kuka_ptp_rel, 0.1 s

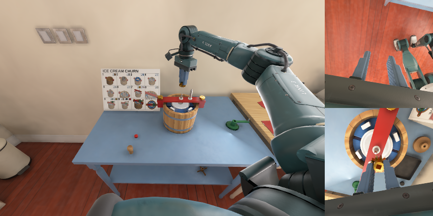R joints 102 41 -92 58 -85 100 100, 578 -350 291, -1 -1 -100, 99 13 -1, 20. L joints 122 69 -101 111 107 -104 16, 387 331 331, 0 0 -100, -44 -90 0, 34. Torso joints 363. Base. Head -23 39. Camera 108 -33 562, 72 -30 -63, -39 -92 0

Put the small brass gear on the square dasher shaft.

R: PTP_REL {A1 -0.96, A2 1.33, A3 0.10, A4 2.47, A5 -0.21, A6 -1.64, A7 1.09}
R: GRIP(9.7)
